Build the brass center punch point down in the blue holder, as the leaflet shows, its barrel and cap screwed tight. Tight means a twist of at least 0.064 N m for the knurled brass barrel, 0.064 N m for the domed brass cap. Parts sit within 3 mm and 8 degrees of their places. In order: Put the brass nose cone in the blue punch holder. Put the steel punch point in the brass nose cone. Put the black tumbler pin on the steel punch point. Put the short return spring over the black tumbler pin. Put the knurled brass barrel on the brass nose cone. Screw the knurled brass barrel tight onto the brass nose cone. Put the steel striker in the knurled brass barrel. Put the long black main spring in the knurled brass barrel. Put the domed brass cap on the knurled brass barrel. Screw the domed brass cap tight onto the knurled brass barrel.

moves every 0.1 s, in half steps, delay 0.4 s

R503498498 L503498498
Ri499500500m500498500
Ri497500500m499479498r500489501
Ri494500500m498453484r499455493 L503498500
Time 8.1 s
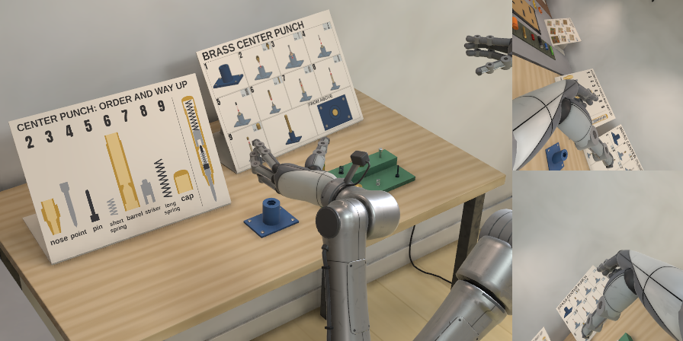C533 R621694669400506504503495600104t509490633i525612635m507613635r489613631e734736679 L516694574494492600599487505104t509510633i525388635m506387635r489387631e547766476

R503498500i493500499m500441458r499437468
Rm501457454r500445443
Rm502481466r501474449
Rm501496487r501494475
Rm500499493r501499493
Rm500500495r501501497
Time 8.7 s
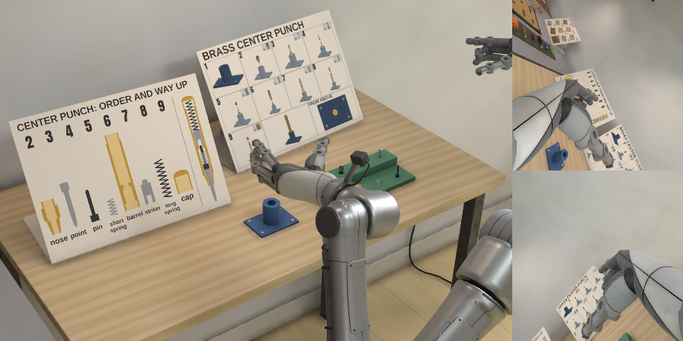C533 R621694669400506503503495600078t509490633i518612634m505556607r488557613e734735679 L516694574494492600599487505104t509510633i525388635m506387635r489387631e547766476

hold
Rr500501498
hold
hold
Rt500503501i499493502
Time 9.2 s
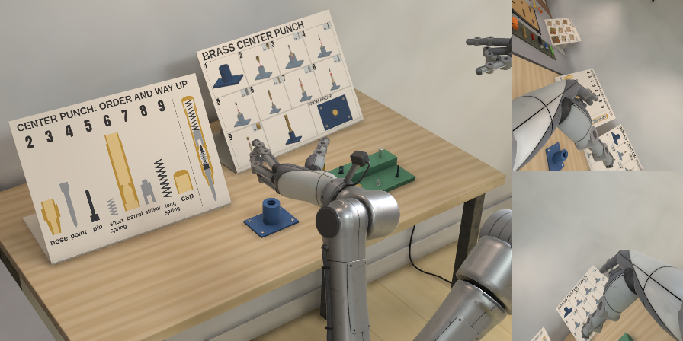C533 R621694669400506504503495600073t509490633i517612634m506547581r489543573e734735679 L516694574494493600599487505104t509510633i525388635m506387635r489387631e547766476

Rt501507501i499490502
Rt502510501i500487501
Rt502511500i500488500
Rt501509500i500490500
Rt502509500i500491500
Rt502509500i500490500
Rt502510500i500489500
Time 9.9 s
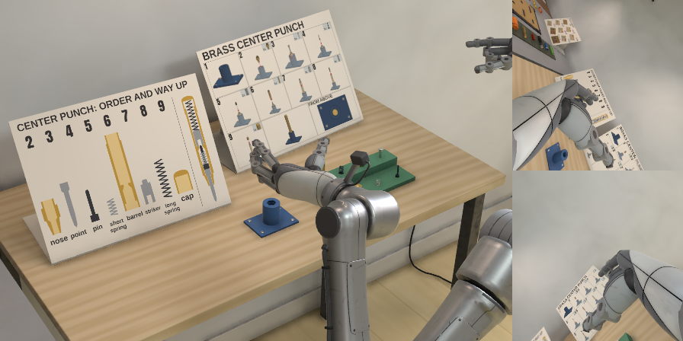C533 R621694669400506504503495600058t510499634i516600636m507547581r489544572e734735679 L516694574494493600599487505104t509510633i525388635m506387635r489387631e547766476

R504498499t502509500i500489500
R506498498t502509500i500489500
Rt501509500i500494500
Rt501508500i500495500
Rt501508500
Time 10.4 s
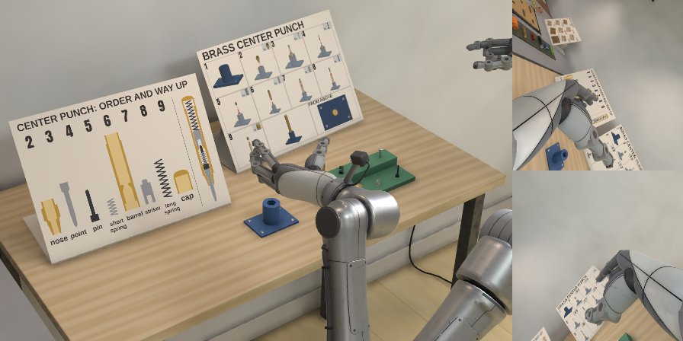C533 R621694669400506503503495600036t512513634i516584636m507547581r489544572e734735679 L516694574494493600599487505104t509510633i525388635m506387635r489387631e547766476

Rt500504499i501490498m500500499r500500499
Rt500499500i500499500m500501500r500500499
R504494499t500501500r501500500 L504492499
R504480499r500500501e502484499 L504480499e498482501
R503462498e502466499 L503462498e500466500
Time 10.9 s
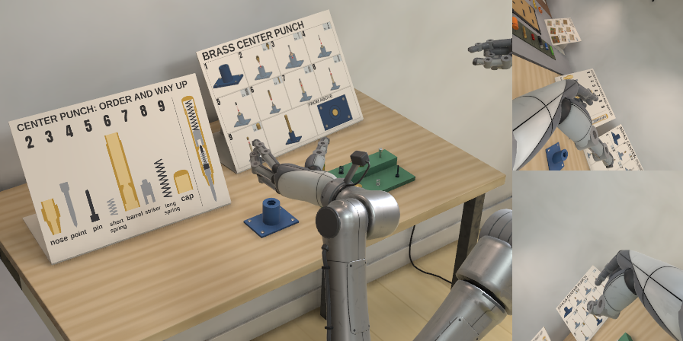C533 R621694669400506504503495600019t514525634i517575636m507547580r489544572e735735679 L516694574494493600599487505104t509510633i525388635m506387635r489387631e547766476

R503450498e502454499 L503450498e500452500
R503448498m500499500e500452500 L503446498e496448501
R503450500e502454499 L503450500e496452501
R503462500e505462496 L503460500e503462500
R503478500 L503478500e504480499
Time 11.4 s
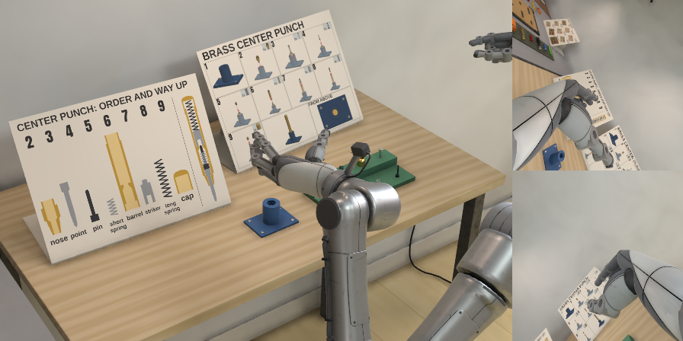C533 R621689669400506503503495600018t515527634i517574636m507548580r489544572e734731679 L516689574494492600599487505104t509510633i525388635m506387635r489387631e546762476

L503492498
hold
hold
hold
hold
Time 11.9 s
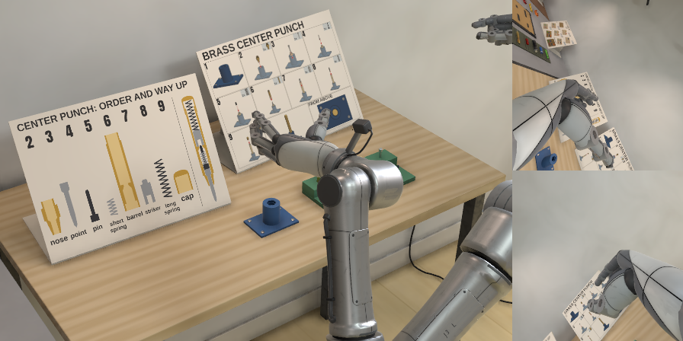C533 R621680669400506504503495600017t515527634i517574636m507547580r489544572e735721679 L516680574494493600599487505104t509510633i525388635m506387635r489387631e547751476

B500503501
B501511503
B501522506
B501533508
B501543511
B502551513
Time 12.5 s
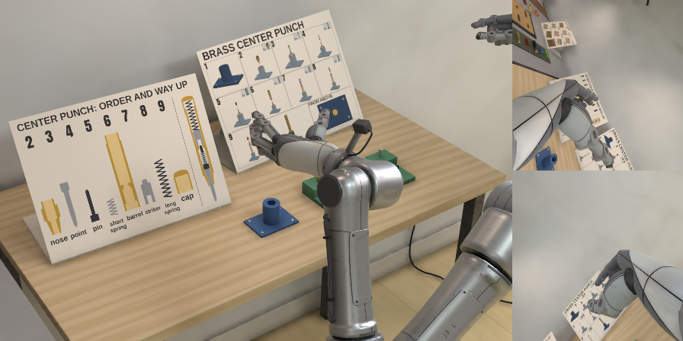C533 R621679669400506503503495600017t515527634i517574636m507547580r489544572e734721679 L515679573494493600599488505104t509510633i525388635m506387635r489387631e546751475

B502558515
B502563517
B502567518
B503569518
B503569518
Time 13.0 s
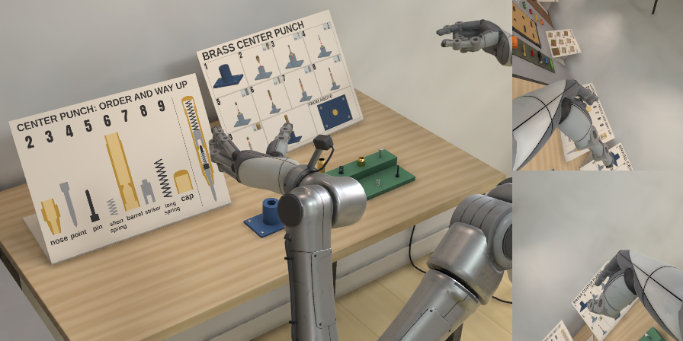C533 R597679658400506500499495600017t515527634i517574636m507547580r489544572e713721674 L495679559490493599599487509104t509510633i525388635m506387635r489387631e532751463

B502567518
B502564517
B502560516
B502553514
B501544512
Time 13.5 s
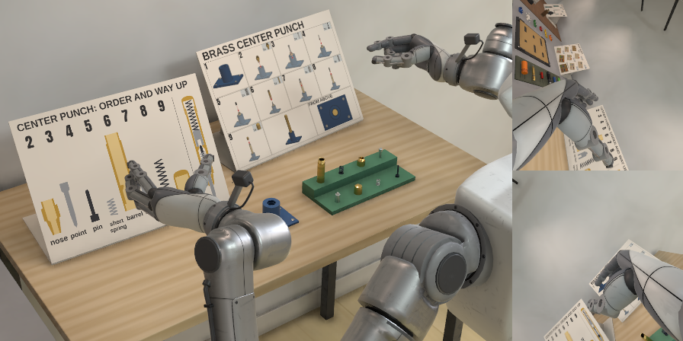C533 R557680637400506493493495600017t515527634i517574636m507547580r489544572e674721661 L462680532484493598598487515104t509510633i525388635m506387635r489387631e506751440

B501535509
B501525507
B501514504
hold
hold
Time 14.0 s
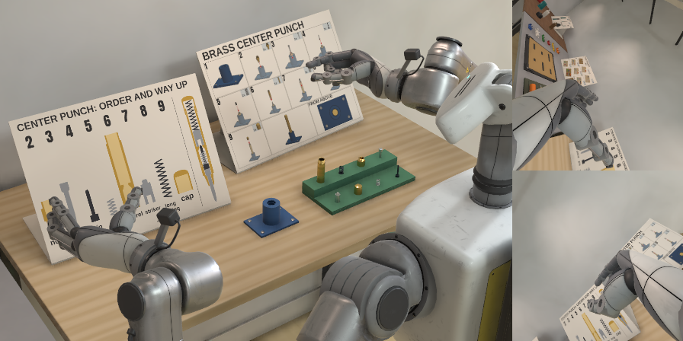C533 R528680619401506488488495599017t515527634i517574636m507547580r489544572e641721648 L438680508479492597597487520104t509510633i525388635m506387635r489387631e485751418

hold
hold
hold
E493499
E471497
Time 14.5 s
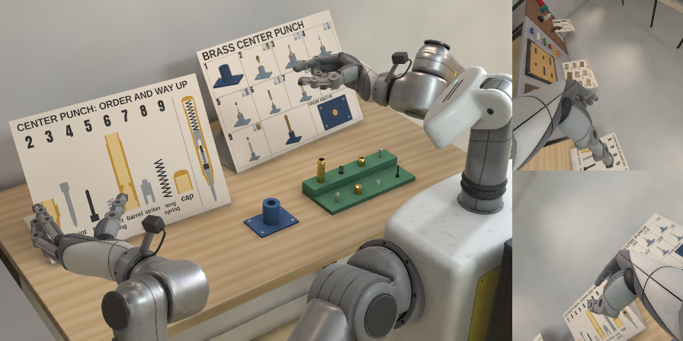C533 R523680616401506487487495599017t515527634i517574636m507547580r489544572e634721645 L435679505478493597597488521104t509510633i525388635m506387635r489387631e481751413

E438494
E406491
E386489
E385489
E403491
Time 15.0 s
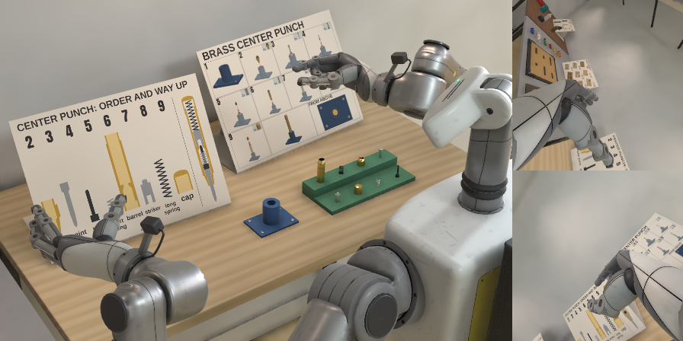C533 R523679616401506487487495599017t515527634i517574636m507547580r489544572e633721645 L434680504478492597597487521104t509510633i525388635m506387635r489387631e481751413

E436494
hold
hold
hold
hold
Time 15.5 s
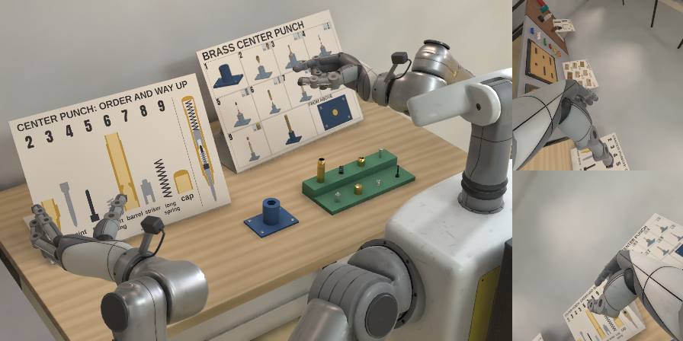C533 R523679616401506487487495599017t515527634i517574636m507547580r489544572e633721645 L434680505478493597597487521104t509510633i525388635m506387635r489387631e481751413

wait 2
R504500502
R505508509502502494500
R511534535505506478500e529496499
R523572570510512456500e558486496
R546608604512516436500e590474492
R576632625512516418500e606462485
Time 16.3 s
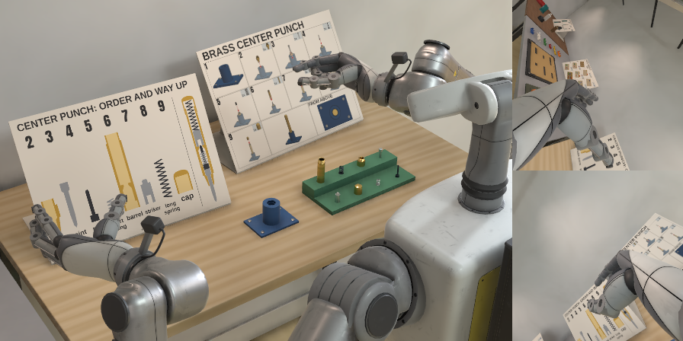C533 R523680616401506487487495599017t515527634i517574636m507547580r489544572e633721645 L434680505478492597597487521104t509510633i525388635m506387635r489387631e481751413

R608640631509512411500e614454476
R633628623502508412500e611444468
R644606601494504420500e599442465
R635578576491500433500
R605550550491498453500 L503498499
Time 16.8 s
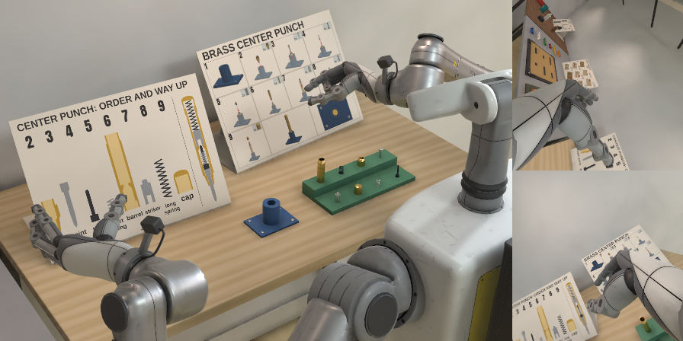C533 R532703637412548499494491599017t515527634i517574636m507547580r489544572e651716643 L434680505478493597597487521104t509510633i525388635m506387635r489387631e481751413

R563526526494500472500
R525508508
hold
hold
R501498498
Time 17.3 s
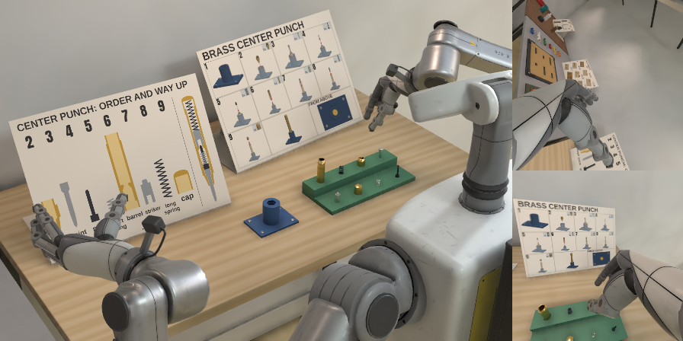C533 R566730661458591498492499600017t515527634i517574636m507547580r489544572e675703634 L435679505478492597597488521104t509510633i525388635m506387635r489387631e481751413

hold
hold
hold
R499498497
hold
hold
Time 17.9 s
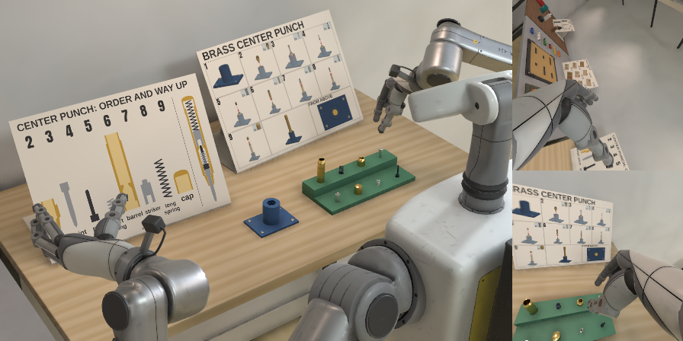C533 R570731662463593497493500600017t515527634i517574636m507547580r489544572e676702634 L435679505478493597597487521104t509510633i525388635m506387635r489387631e481751413

R500502500
R496516505
R490536509
R485554509500498500500
R482562508
R486554503
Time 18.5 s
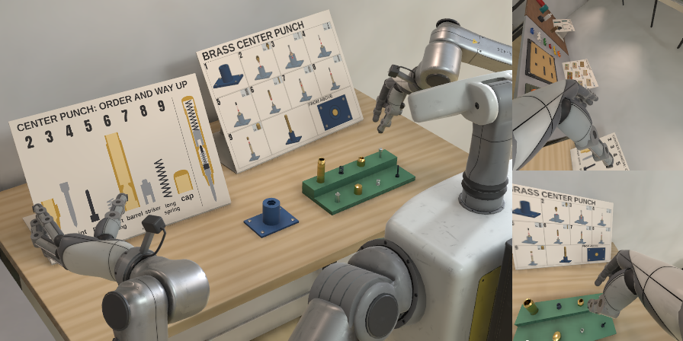C533 R569732662463593497493500600017t515527634i517574636m507547580r489544572e676702634 L435679505478493597597487521104t509510633i525388635m506387635r489387631e481751413

R492536499
R496520498
R499508497
R501502498
hold
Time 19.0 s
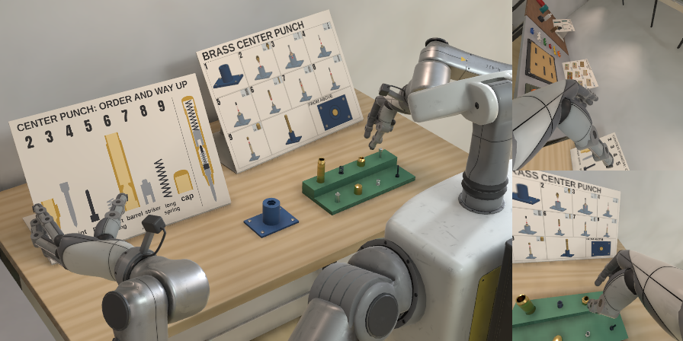C533 R565745664463593497492500600017t515527634i517574636m507547580r489544572e673709635 L435679505478493597597487521104t509510633i525388635m506387635r489387631e481751413

hold
hold
R498512499
R496528500
R493538501
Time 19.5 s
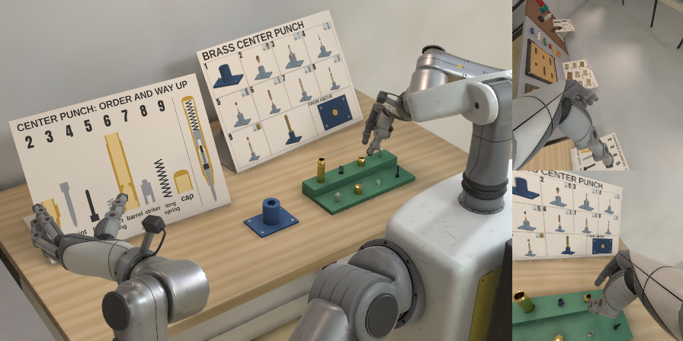C533 R564748664463593497492500600017t515527634i517574636m507547580r489544572e672711635 L435679505478493597597487521104t509510633i525388635m506387635r489387631e481751413

R494536500
R494530498
R497520497
R498510499
hold
hold
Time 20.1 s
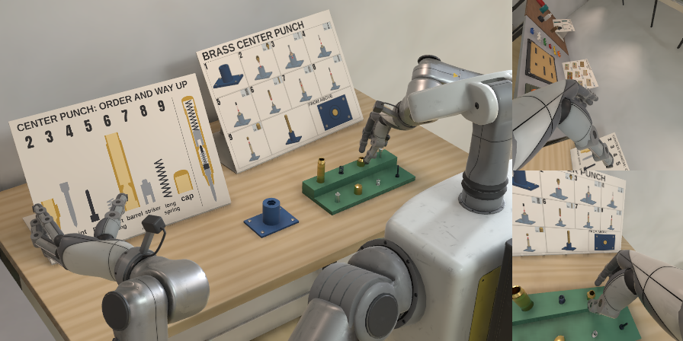C533 R563754664463593497492500600017t515527634i517574636m507547580r489544572e671715635 L435679505478493597597487521104t509510633i525388635m506387635r489387631e481751413

R501500498
hold
hold
hold
Rt501503500i500495500
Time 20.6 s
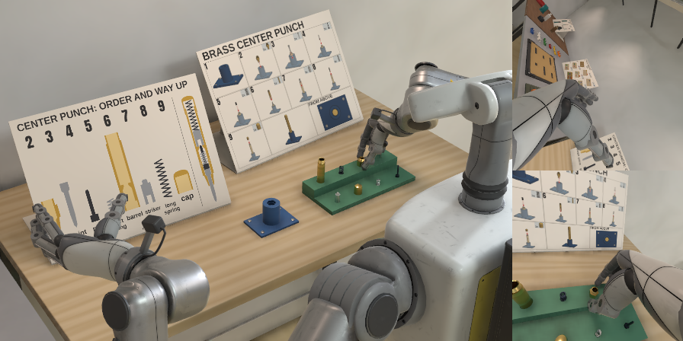C533 R562758664463593497492500600017t515527634i517574636m507547580r489544572e671717635 L435679505478493597597487521104t509510633i525388635m506387635r489387631e481751413

Rt501505500i500494500
Ri500494499
Rt501504500i500493499
Rt500503500i500494500
Rt500503500i500496500
Rt501504500i500501500
Rt501504500
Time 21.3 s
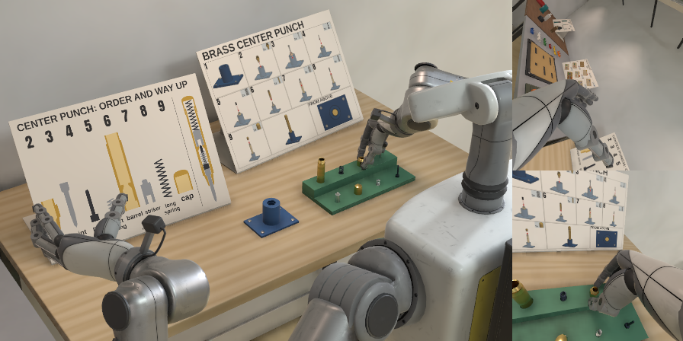C533 R562758664463593497492500600010t515531634i517569636m507547580r489544572e670717635 L435679505478493597597487521104t509510633i525388635m506387635r489387631e481751413

Rt500505499i501493498m500500499r500500499
R503498499t500509497i502485496m500500497r500500497
Rt501514495i503479493m500500496
Rt501516495i503482494r500500497
Rt501517495m500500497r500500497
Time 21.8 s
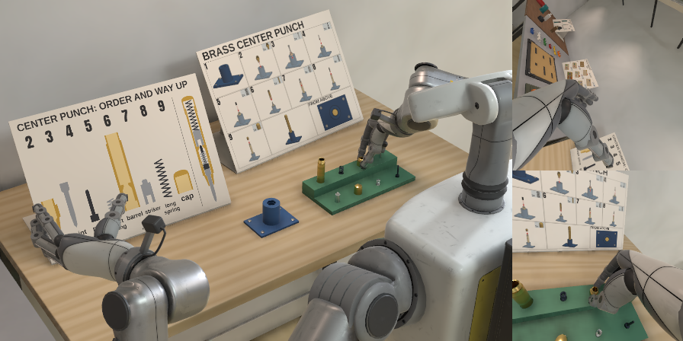C533 R562758664463593497492500600005t516535634i517566636m507547580r489544572e670717635 L435679505478493597597487521104t509510633i525388635m506387635r489387631e481751413

Rt501517494m500500497r500500497
R501488498t501517495m500500497r500500497
R501470498t501516495m500500497r500501497
R496448494500496500500t501516495m500500497r500501497
R486432486500488500500t501516495m500500497r500501497
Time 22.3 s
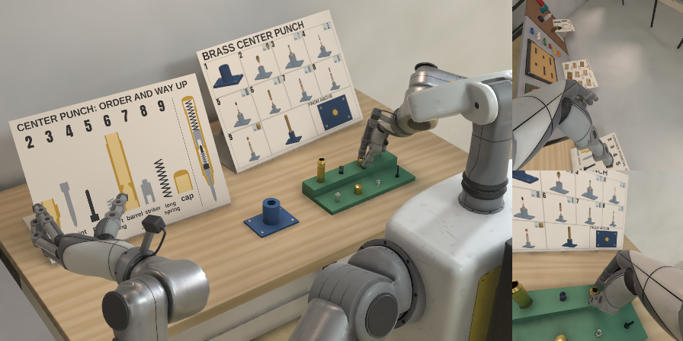C533 R562758664463593497492500600003t516535634i517563635m507547576r489544567e671717635 L435679505478493597597487521104t509510633i525388635m506387635r489387631e481751413

R468428472500476500500t501517495m500500497r500501497
R446436454500466500500t501517495m500500497
R428450440500458500500t501517495m500501497r500501498
R419466434500454500500t501517494r500501499
R416478430500452500500t501517494
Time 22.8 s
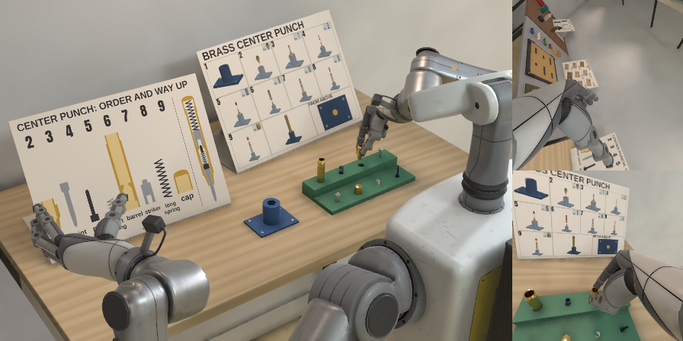C533 R560747662463593495486500599003t516535634i517563635m507547571r489545563e670713636 L435679505478493597597487521104t509510633i525388635m506387635r489387631e481751413

R416486431499450502500t501517494e425528519
R415494428499448502500t501516495
R413500427499450502500t501516495
R413506427499452502500t501517495
R413514429499454502500t501517495
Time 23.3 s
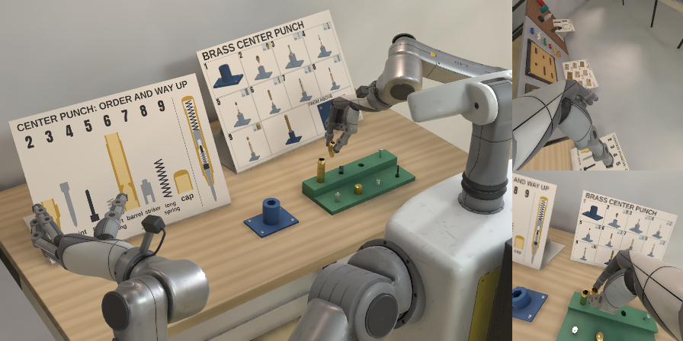C533 R540737646469593482450500586004t516535634i517563635m507548568r489546560e655712642 L435679505478493597597487521104t509510633i525388635m506387635r489387631e481751413

R421522435499460502500t501517495
R433526442499468502500t501517495
R451526456499476502500t501517495
R472526473499486502500t501517494
R489520489499494502500t501517494
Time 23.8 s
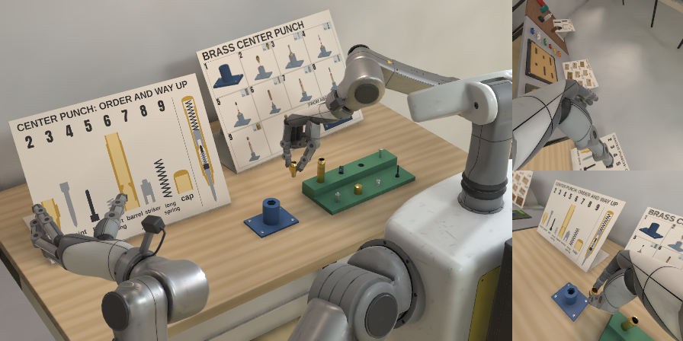C533 R518738627479593470418500557004t516535634i517563635m507548568r489546560e633718645 L434679505478493597597487521104t509510633i525388635m506387635r489387631e481751413

R499512497t501517494
R503504499t501517495
Rt501517495
Rt501517495
R502498501500498500500t501517495
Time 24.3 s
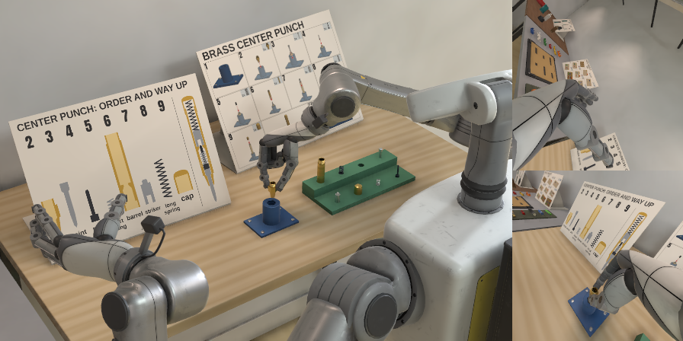C533 R508745619484593467410500543004t516535634i517563635m507548568r489546560e621724644 L434679505478493597597487521104t509510633i525388635m506387635r489387631e481751413

Rt501517494
Rt501517494
Rt501517494
R503504499t501517495
R502514501t501517495
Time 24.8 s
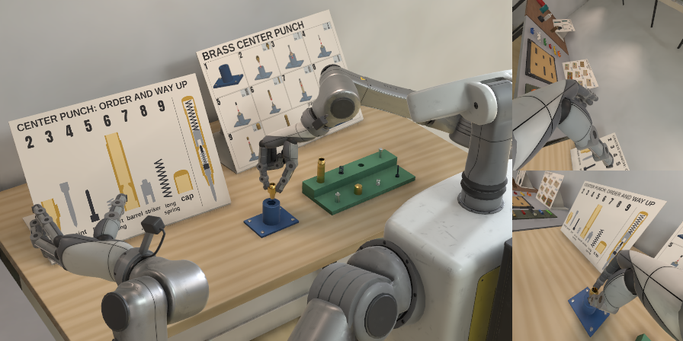C533 R508745619484593466410500543004t516535634i517563635m507548568r489546560e621724644 L434679505478492597597487521104t509510633i525388635m506387635r489387631e481751413

R502522501t501517495
R502524501t501517494
R502522501t501517494e500522494
R503520499t501517494
R503514499t501517495
